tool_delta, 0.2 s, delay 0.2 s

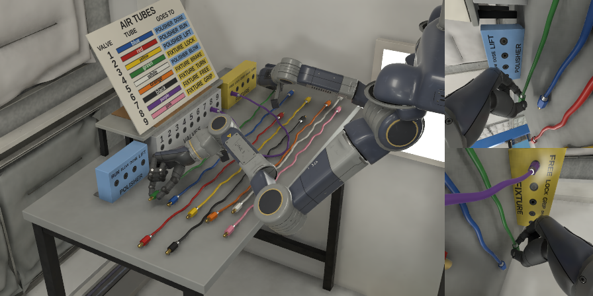R 169 894 1872, 39 64 66, -86 1 50, 2, tips 16 35 124, 16 58 125, 6 45 63, -10 43 56, -22 42 51. L -181 894 1265, -43 64 -64, 83 0 -56, 2, tips 16 -35 124, 16 -59 126, 6 -45 63, -10 -43 56, -22 -42 51. Base. Camera 933, -1 52 86, 100 1 0

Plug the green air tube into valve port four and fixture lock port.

R464449468498500499498t502518493i503482493m500500500r500500500l500500500 L466549466502500501498t501484494i503516494m500500500r499500501l500500500 B500500500
